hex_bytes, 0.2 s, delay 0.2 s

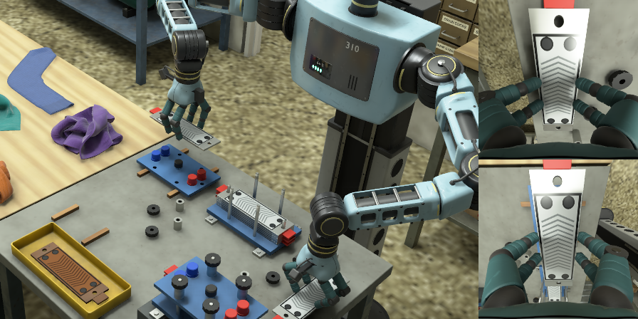R -45 987 1503, 0 100 0, 68 0 73, 53, tips 19 -35 131, 19 35 131, -19 35 131, -19 -35 131. L 251 1105 1080, 0 100 0, -73 0 68, 42, tips 19 29 114, 19 -29 115, -19 -29 114, -19 29 115. Base. Camera 1125, 5 58 81, 100 -9 0

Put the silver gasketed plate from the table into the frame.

800800800800800800A8D8008008008008008008008008008008008007FA81C5A37FE80B7E4C1C800800800800800800800800800800800800800800800
